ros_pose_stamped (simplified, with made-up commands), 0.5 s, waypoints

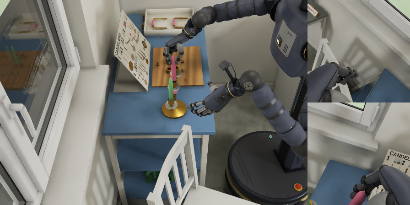R 588 -93 320, 12 28 -95, 92 -40 0, 11, tips 15 33 124, 24 58 126, 6 60 125, -10 43 56, -22 42 51. L 552 219 394, 25 -80 -55, -75 -52 42, 96, tips 15 12 123, 21 -106 124, 4 -106 125, -13 -107 122, -28 -104 102. Base. Camera 843 1122 1332, -9 -69 -72, -98 18 -6
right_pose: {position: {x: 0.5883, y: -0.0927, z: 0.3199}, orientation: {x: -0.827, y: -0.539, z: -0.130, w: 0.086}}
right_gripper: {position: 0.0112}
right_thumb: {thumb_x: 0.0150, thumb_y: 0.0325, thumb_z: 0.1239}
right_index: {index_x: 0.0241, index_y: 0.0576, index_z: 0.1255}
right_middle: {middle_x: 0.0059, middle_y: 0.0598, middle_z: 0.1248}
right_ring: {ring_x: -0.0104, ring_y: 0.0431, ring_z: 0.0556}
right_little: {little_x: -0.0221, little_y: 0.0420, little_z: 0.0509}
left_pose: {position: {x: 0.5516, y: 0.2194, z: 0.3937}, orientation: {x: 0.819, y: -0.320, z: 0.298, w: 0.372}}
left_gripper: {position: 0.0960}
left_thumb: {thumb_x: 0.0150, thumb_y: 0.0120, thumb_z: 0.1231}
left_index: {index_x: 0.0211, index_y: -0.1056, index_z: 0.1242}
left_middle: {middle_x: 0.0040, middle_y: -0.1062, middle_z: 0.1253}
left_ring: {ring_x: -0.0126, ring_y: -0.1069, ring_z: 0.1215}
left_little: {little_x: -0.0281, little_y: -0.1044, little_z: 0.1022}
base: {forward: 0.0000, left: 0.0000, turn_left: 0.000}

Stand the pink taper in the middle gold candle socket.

right_pose: {position: {x: 0.5888, y: -0.0939, z: 0.3179}, orientation: {x: -0.827, y: -0.539, z: -0.133, w: 0.088}}
right_gripper: {position: 0.0000}
right_thumb: {thumb_x: 0.0167, thumb_y: 0.0444, thumb_z: 0.1204}
right_index: {index_x: 0.0227, index_y: 0.0513, index_z: 0.1232}
right_middle: {middle_x: 0.0056, middle_y: 0.0540, middle_z: 0.1225}
right_ring: {ring_x: -0.0101, ring_y: 0.0426, ring_z: 0.0557}
right_little: {little_x: -0.0215, little_y: 0.0416, little_z: 0.0512}
left_pose: {position: {x: 0.5510, y: 0.2188, z: 0.3942}, orientation: {x: 0.819, y: -0.321, z: 0.298, w: 0.371}}
base: {forward: 0.0001, left: 0.0000, turn_left: 0.000}
